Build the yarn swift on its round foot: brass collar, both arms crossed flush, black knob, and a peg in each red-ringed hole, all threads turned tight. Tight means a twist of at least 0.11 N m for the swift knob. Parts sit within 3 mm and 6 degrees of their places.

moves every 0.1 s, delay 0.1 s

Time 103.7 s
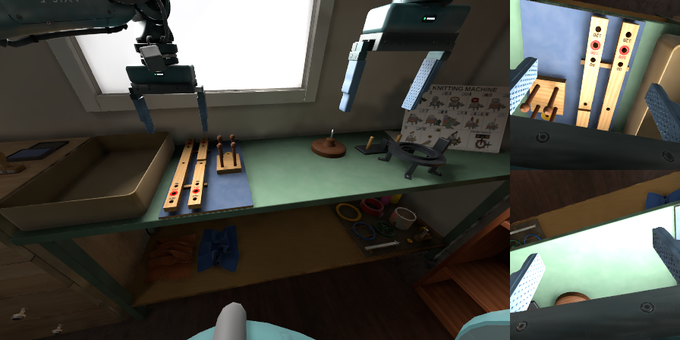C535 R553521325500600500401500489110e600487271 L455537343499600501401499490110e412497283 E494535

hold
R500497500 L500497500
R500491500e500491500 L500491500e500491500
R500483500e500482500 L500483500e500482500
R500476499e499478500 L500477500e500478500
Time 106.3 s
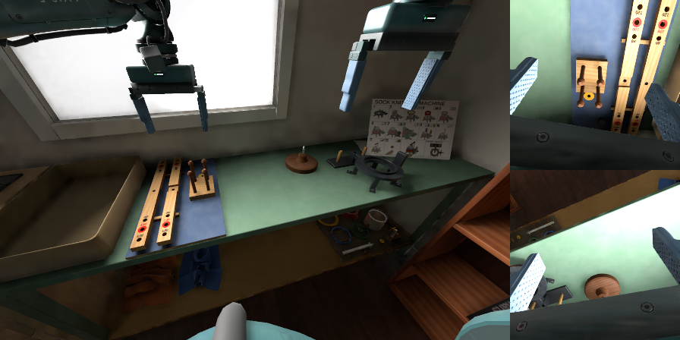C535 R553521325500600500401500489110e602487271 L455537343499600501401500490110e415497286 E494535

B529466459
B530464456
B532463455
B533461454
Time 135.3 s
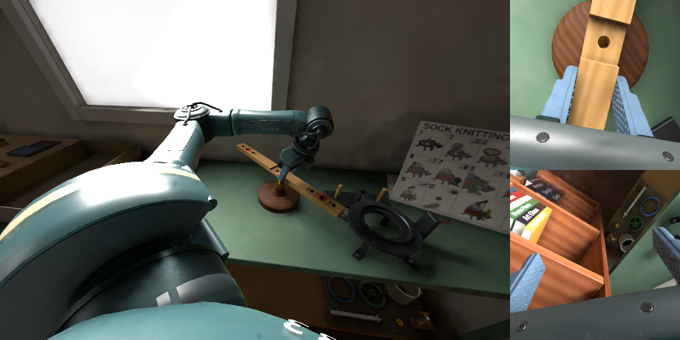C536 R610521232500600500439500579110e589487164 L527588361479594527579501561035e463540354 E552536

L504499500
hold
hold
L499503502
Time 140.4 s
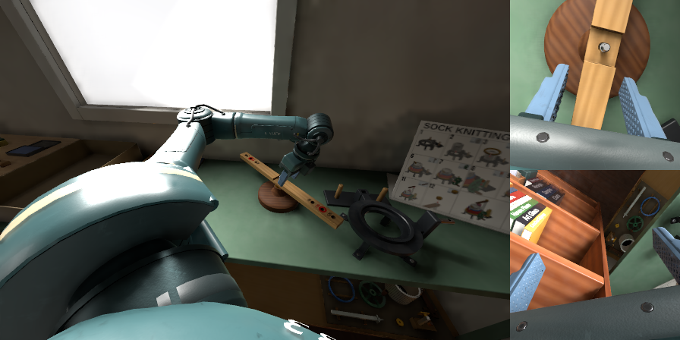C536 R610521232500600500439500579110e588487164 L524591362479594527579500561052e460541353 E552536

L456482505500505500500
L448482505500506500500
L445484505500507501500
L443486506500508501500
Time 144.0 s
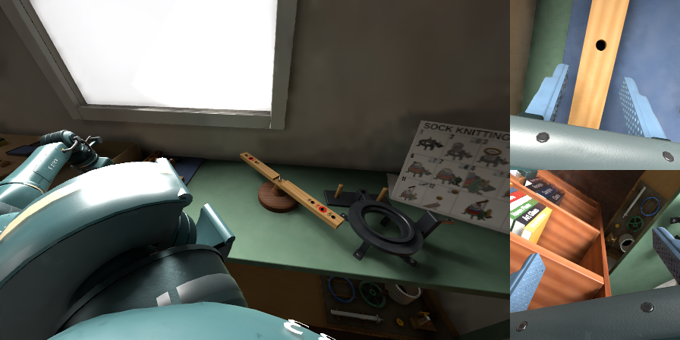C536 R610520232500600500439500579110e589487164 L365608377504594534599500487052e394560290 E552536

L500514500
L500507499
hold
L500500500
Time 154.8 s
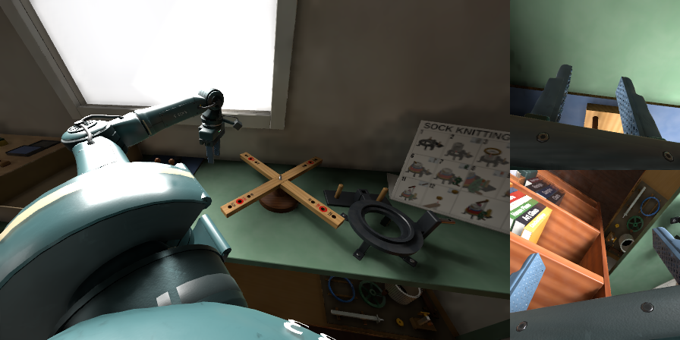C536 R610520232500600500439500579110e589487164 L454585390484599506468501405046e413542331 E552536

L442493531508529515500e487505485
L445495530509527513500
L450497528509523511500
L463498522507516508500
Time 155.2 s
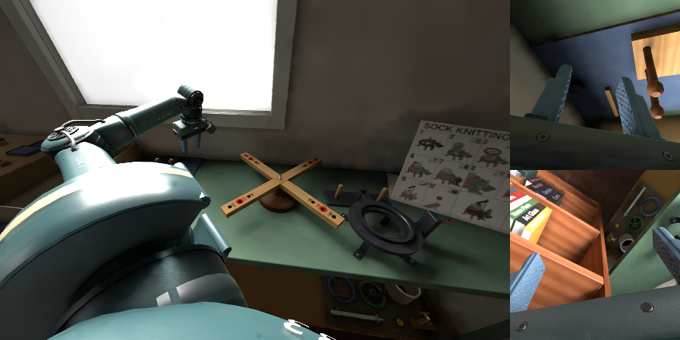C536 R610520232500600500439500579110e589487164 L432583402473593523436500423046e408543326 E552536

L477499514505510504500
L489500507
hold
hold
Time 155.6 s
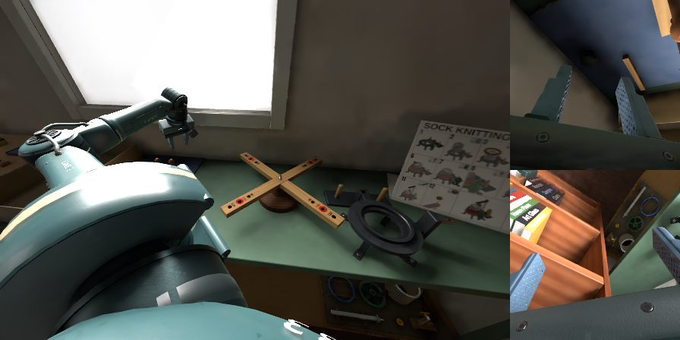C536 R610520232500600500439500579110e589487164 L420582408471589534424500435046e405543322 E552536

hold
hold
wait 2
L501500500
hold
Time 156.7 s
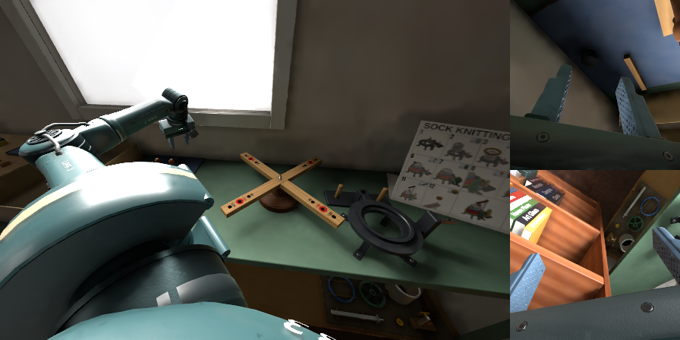C536 R610520232500600500439500579110e589487164 L420583409471589534424500435046e405543322 E552536

L482525521e508504509
L479528525
L478528528
L477527528
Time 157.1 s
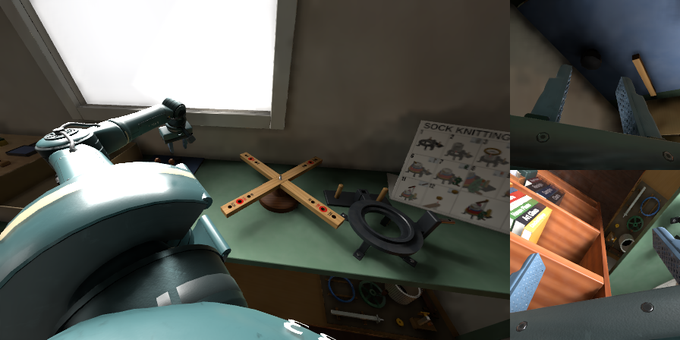C536 R610520232500600500439500579110e589487164 L413593417471589534424500435046e408544326 E552536

L478524526
L483517519
L489510512
L495504506
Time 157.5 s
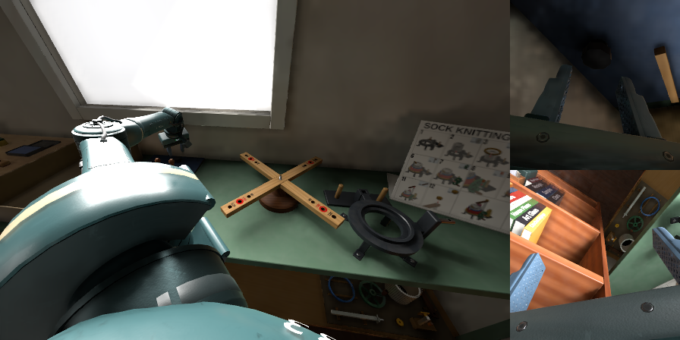C536 R610520232500600500439500579110e589487164 L404603428471589534424500435046e417543335 E552536

hold
hold
hold
L500505499
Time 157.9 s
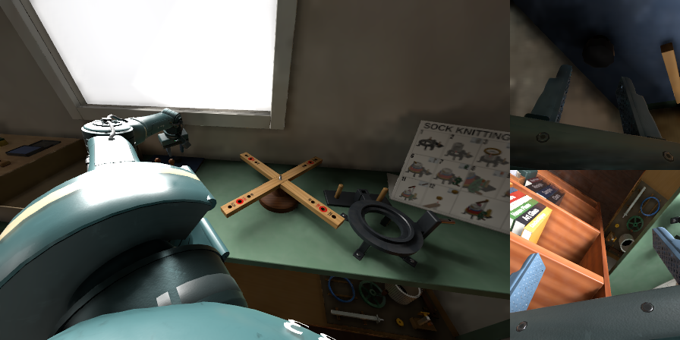C536 R610520232500600500439500579110e589487164 L403604429471589534424500435046e418543336 E552536

L501510498
L501516498500500501500
L501520499
L501518500
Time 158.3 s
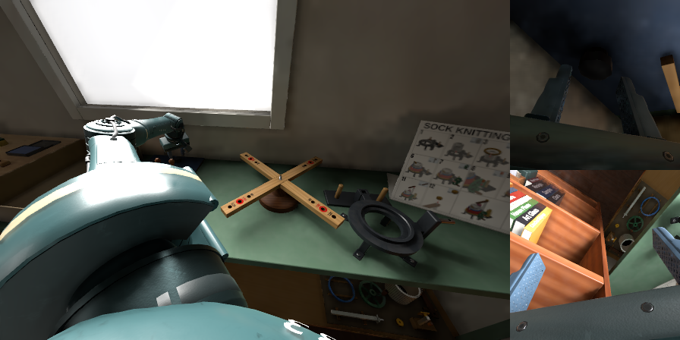C536 R610520232500600500439500579110e589487164 L403611429470589534424499435046e419543337 E552536

L500513500
hold
L500501500
hold
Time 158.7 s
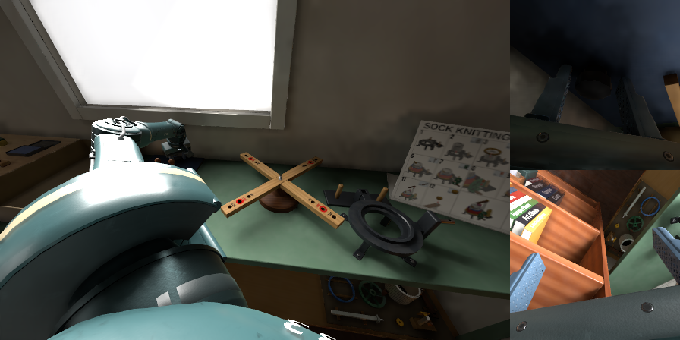C536 R610520232500600500439500579110e589487164 L403614429470589534424499435046e421543338 E552536

L500500500501500500460
L500500500501500500460
L500500500500500500460
L500500500500500500463
hold
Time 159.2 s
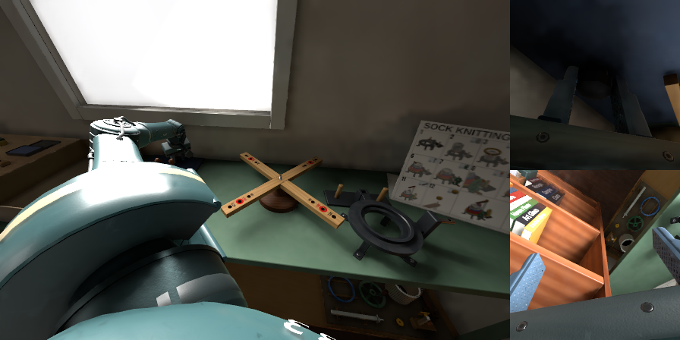C536 R610520232500600500439500579110e589487164 L403614429470589535424500435034e420543337 E552536

hold
hold
hold
L501479500
L502460500
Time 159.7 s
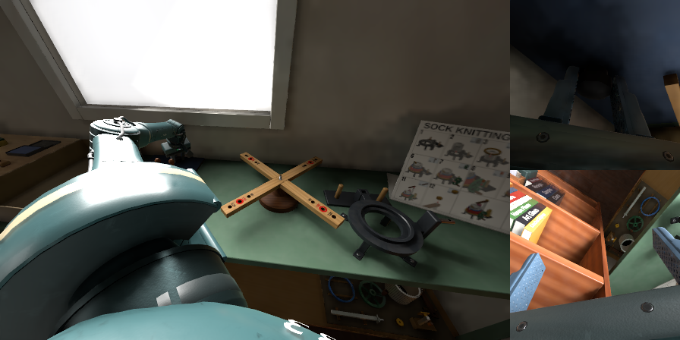C536 R610520232500600500439500579110e589487164 L404611429470589535424500435033e419543336 E552536

L506468496
L515488492
L529497486499498500500e492502491
L541497480499496500500e492502491
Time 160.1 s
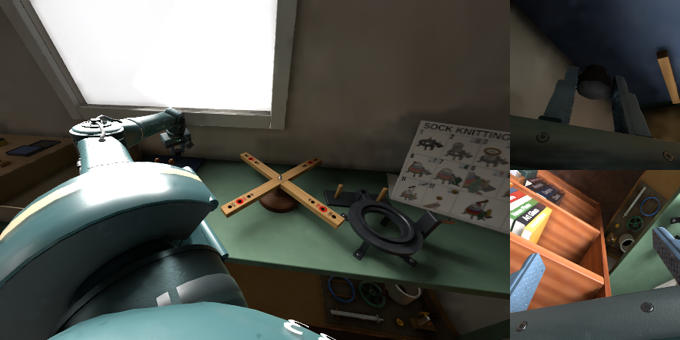C536 R610520232500600500439500579110e589487164 L410602425470589534425500434033e415543332 E552536

L548494476500493500500e495501495
L549493474500489500500e501500501
L550492474499487500500e506500506
L551491474499487500500
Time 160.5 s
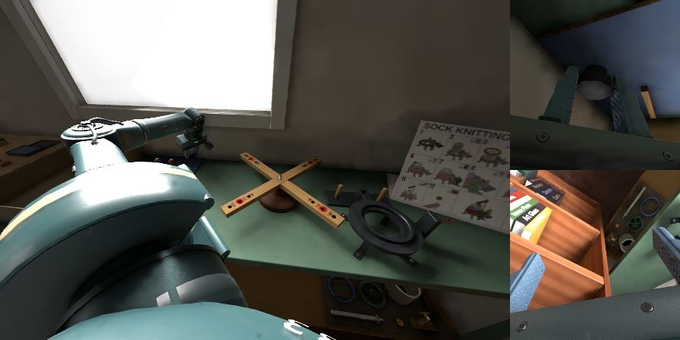C536 R610520232500600500439500579110e589487164 L429599416465588531433500425033e413543331 E552536

L550490474499486500500
L550490474499486500500
L550490474499486500500
L551490474499486500500
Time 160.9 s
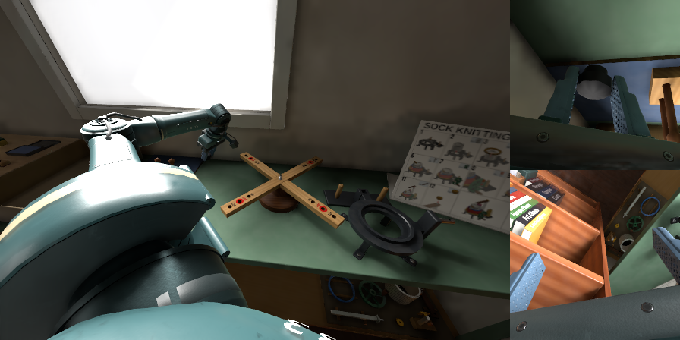C536 R610520232500600500439500579110e588487164 L453594403459589522452500412033e422542338 E552536

L550490474499486500500
L550490474499487500500
L550490474500487499500e532495516
L550491474500486500500e535494515
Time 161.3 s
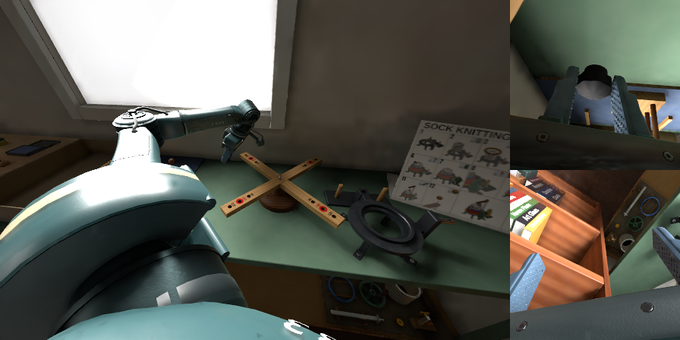C536 R610520232500600500439500579110e588487164 L473590393456589514468500405033e431541344 E552536

L550492474500486500500e538494515
L551492474500486500500e540494513
L551493474500486500500e543492511
L551496474500486500500e544488508
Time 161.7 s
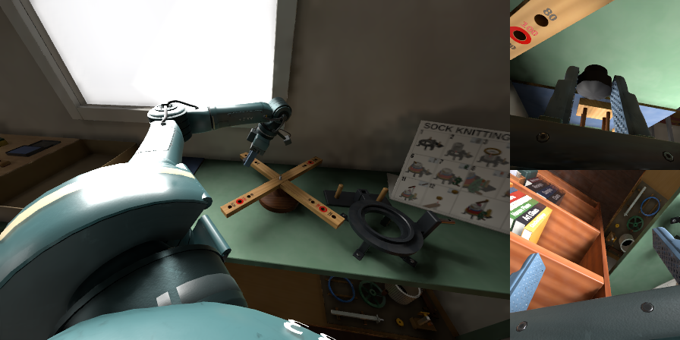C536 R610520232500600500439500579110e589487164 L498586380454589504492500400033e452538352 E552536

L549499475499487500500e544486505
L545500477499488499500e539482501
L534502483500491499500e531484499
L521502489501494500500e519489498
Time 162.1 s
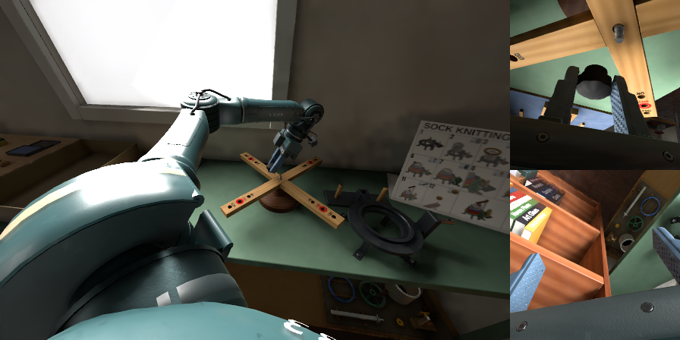C536 R610520232500600500439500579110e588487164 L517586370454589496509500400033e469531353 E552536

L510501495500497500500
hold
hold
hold
hold
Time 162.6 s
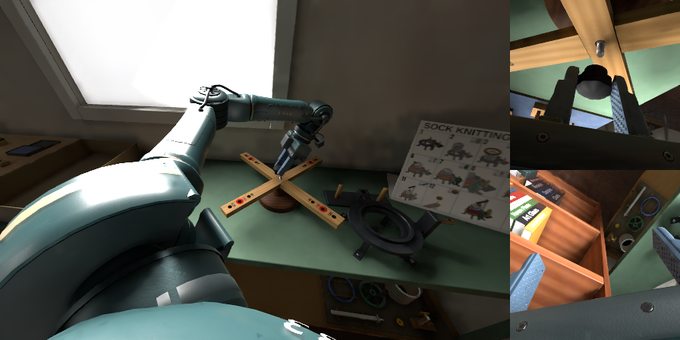C536 R610520232500600500439500579110e589487164 L519586369454589494511500401033e472530353 E552536

hold
L499500500
hold
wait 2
L504502500
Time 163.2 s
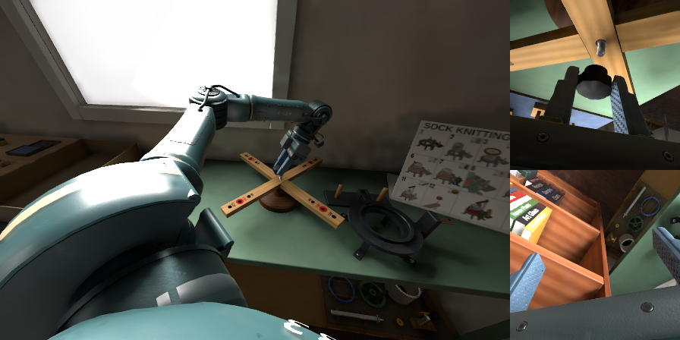C536 R610520232500600500439500579110e589487164 L519587369454589494511500401033e472530353 E552536

L507503500e508497499
L507503500e508493498
L505503501e507496499
L503504501e503498499
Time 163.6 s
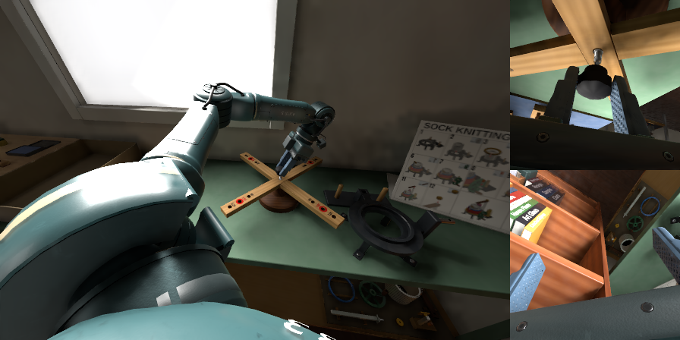C536 R610520232500600500439500579110e588487164 L521588369454589495511500401033e474528352 E552536

L501505500
L500505500
L500505500
L500505500
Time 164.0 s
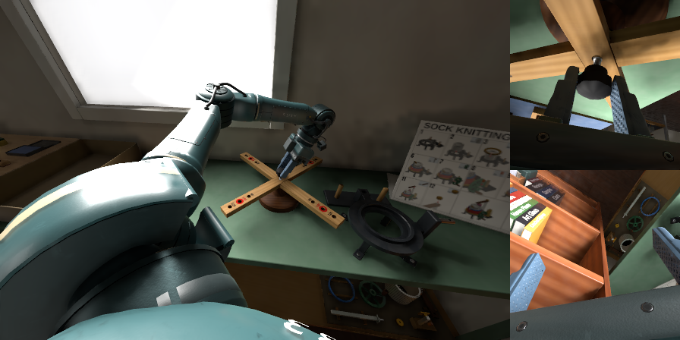C536 R610520232500600500439500579110e589487164 L522590369454589495511500401033e476528352 E552536

L500505500
hold
hold
hold
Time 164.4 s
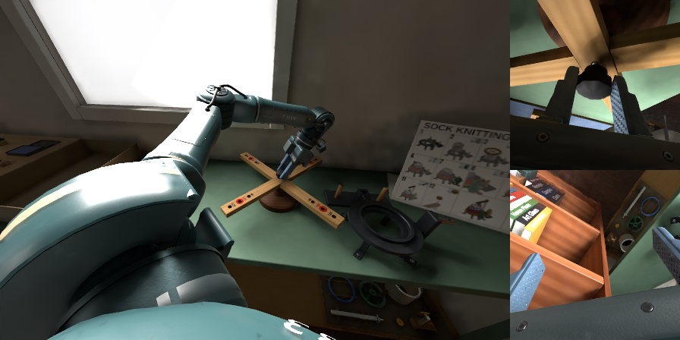C536 R610520232500600500439500579110e589487164 L522591369454589495511500401033e476529352 E552536

L500503500
L500505500500503500500
L499504500500519500500
L499503500500536499500
L499504500500545499500
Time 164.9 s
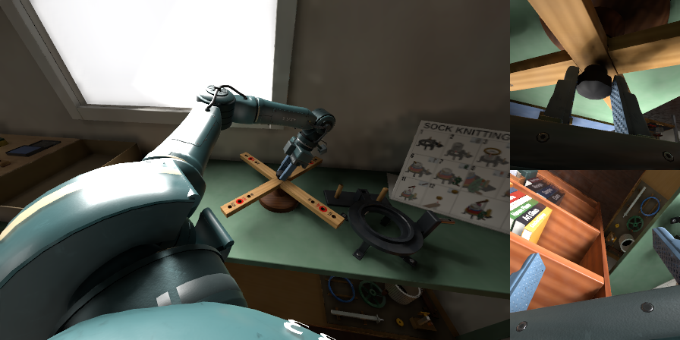C536 R610520232500600500439500579110e588487164 L522592369454589504492500400033e474528352 E552536

L499504499499543500500
L499503499499527500500
L499503499499509500500
hold
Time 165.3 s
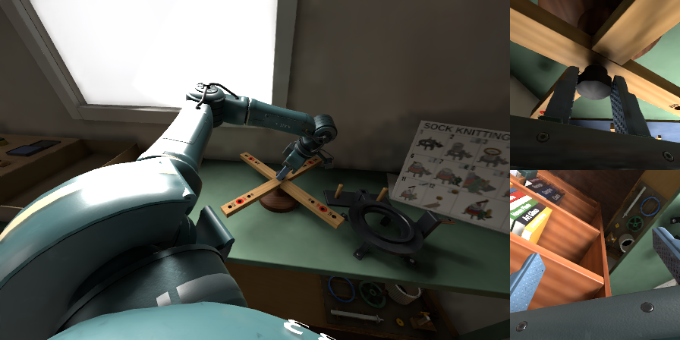C536 R610520232500600500439500579110e589487164 L522592369461589525446500416033e470528353 E552536

hold
L499502499498489497510
L499501499496476494509
L499499500496462490500e492500500
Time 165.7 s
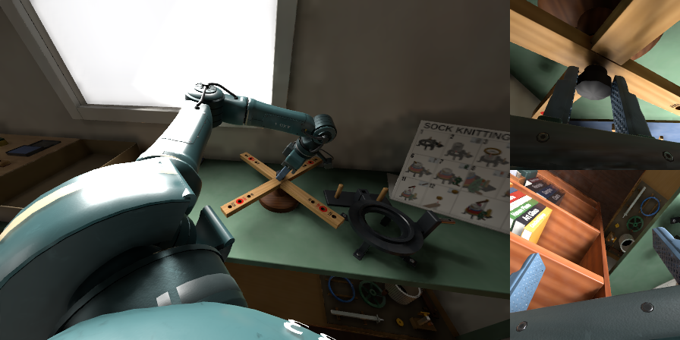C536 R610520232500600500439500579110e589487164 L522592369461589522451500413038e470528353 E552536

L500499500498452487500
L500499500500447485500
L500500501503446486500
L500500501506446487500
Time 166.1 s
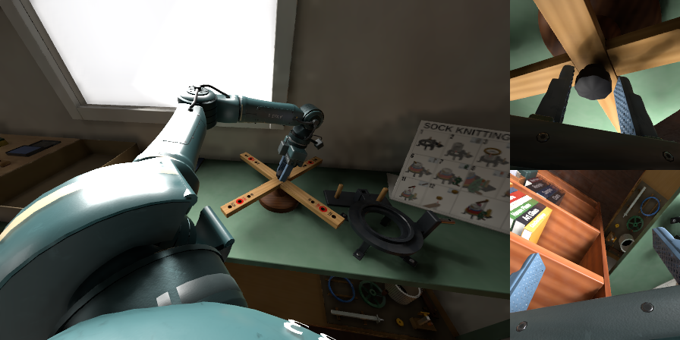C536 R610520232500600500439500579110e589487164 L522592369477597494526500403042e461531353 E552536

L500500499508447488500
L500499499510447491500e472502495
L500499500509446494500
L500500500505446497500
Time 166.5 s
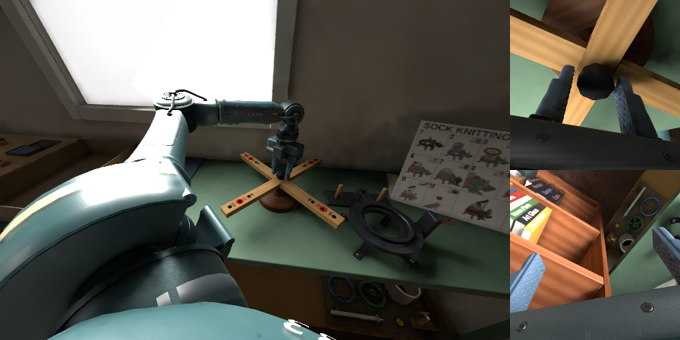C536 R610520232500600500439500579110e589487164 L522592369498600497588501452042e449532351 E552536

L500500500502447500500
L500501500500446501500e502496500
L500500500500446501500
L500500500500446501500
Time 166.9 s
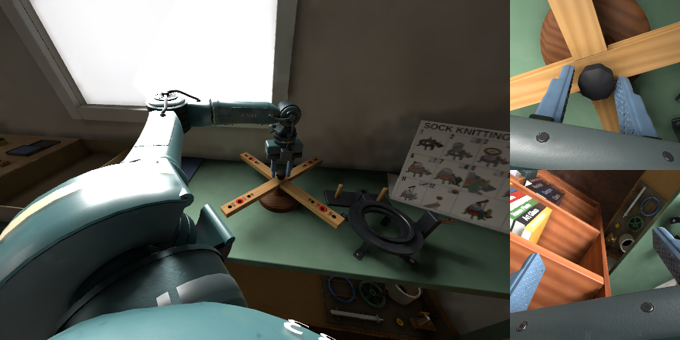C536 R610520232500600500439500579110e588487164 L522592369500600500595500531042e449531351 E552536

L500500500500446501500
L500500500500446500500
L500500500500450500460
L500500500500469500460e501497500
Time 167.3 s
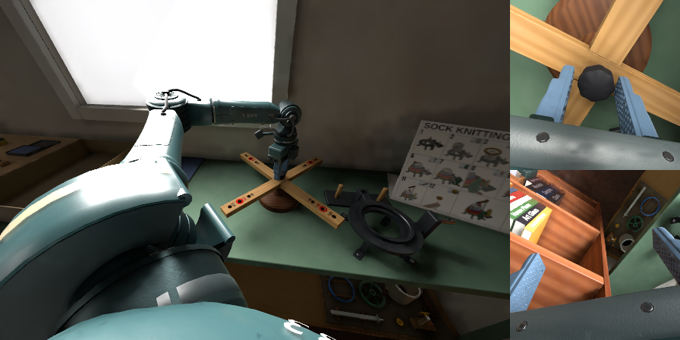C536 R610520232500600500439500579110e588487164 L522592369500600500552500585042e449532351 E552536

L500500500500489500461
L500500499
hold
hold
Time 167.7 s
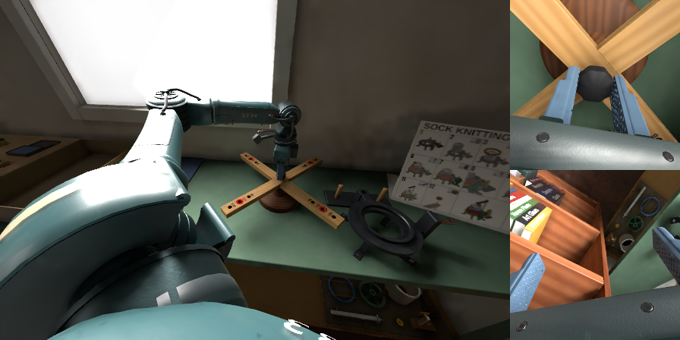C536 R610521232500600500439500579110e589487164 L522592369500600501526499597032e449531351 E552536

L500500499499524500500
L500500499499548500500
L500500499500558500500
L500500499500558500500e500500500
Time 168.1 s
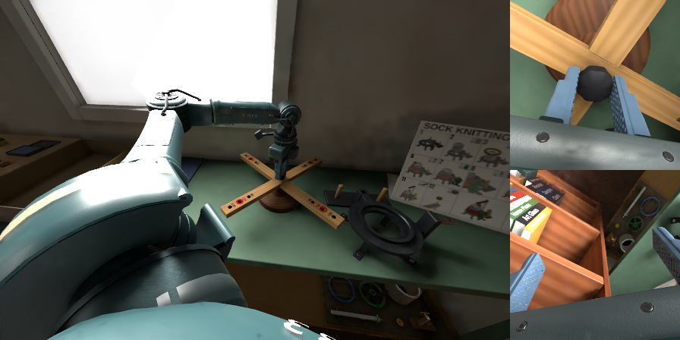C536 R610521232500600500439500579110e589487164 L522592369500600501574500568032e449532351 E552536

L500500498500558500500
L499500498500558499500
L499500498499558499500
L499500498500558499500e500500500
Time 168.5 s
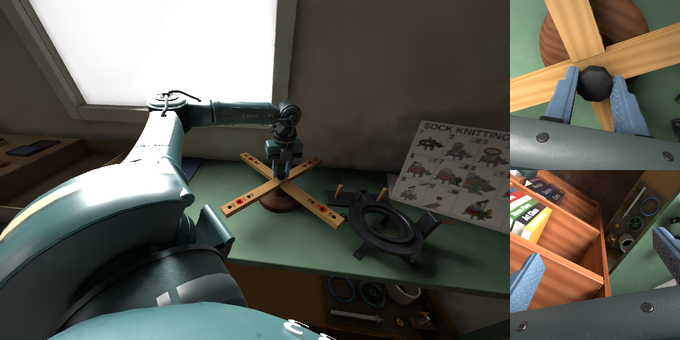C536 R610521232500600500439500579110e588487164 L522592369500600501600500499032e449532351 E552536

L499500498500558499500
L499500498499559499500
L498500498499559499500
L498500498499558499500e498498499
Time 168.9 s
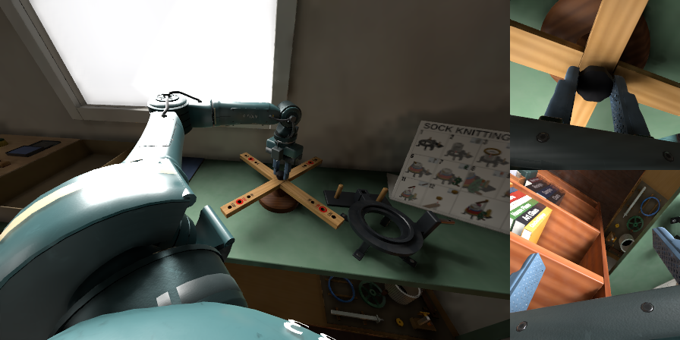C536 R610521232500600500439500579110e588487164 L522593369500600501555501417032e449533351 E552536

L498500499499558500500
L498500499499558500500
L498500499499558499500
L498500499499558500500
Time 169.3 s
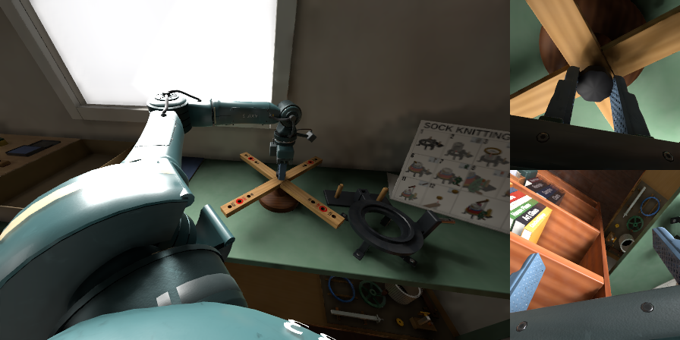C536 R610520232500600500439499579110e588487164 L522592369500600500472501404032e449533351 E552536

L498500499500557500500
L498500500500557500500e500500500
L498500500500558500500
L498500500500558500500
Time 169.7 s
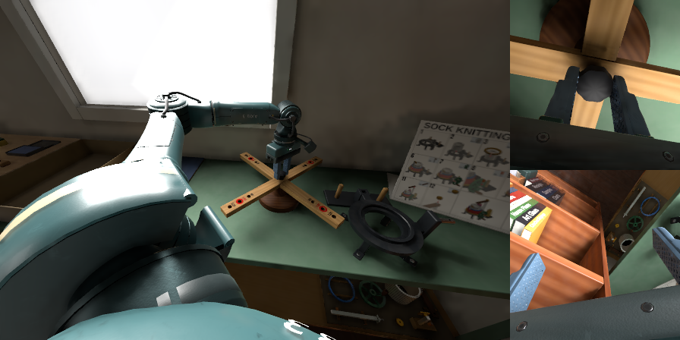C536 R610520232500600500439500579110e588487164 L522592369500600500414500449032e449533351 E552536

L498500500500558500500e500500500
L498500500500558500500
L499500500500557500500
L499500500500558499500e500500500
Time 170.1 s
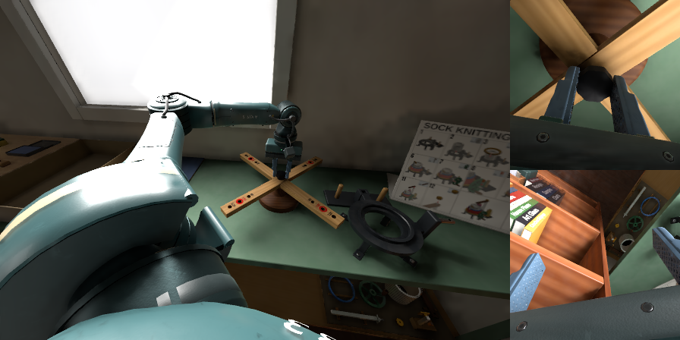C536 R610520232500600500439500579110e588487164 L522592369500600500410500543032e449534351 E552536

L499500500500558499500
L499500500500553499500
L500500500499533499500
L500500500499512500500
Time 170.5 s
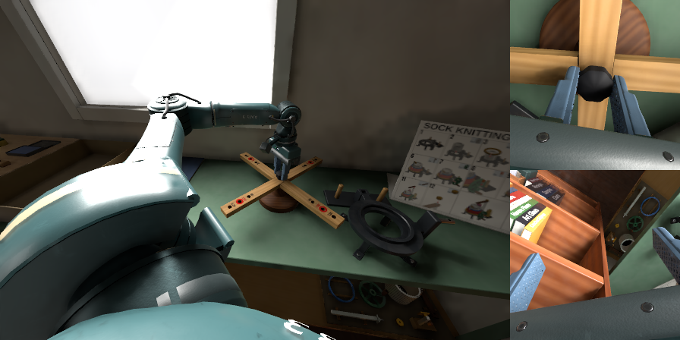C536 R610521232500600500439500579110e589487164 L522593369499600500460499591032e449534351 E552536

hold
hold
L500500500499487500510
L500500500499473500500
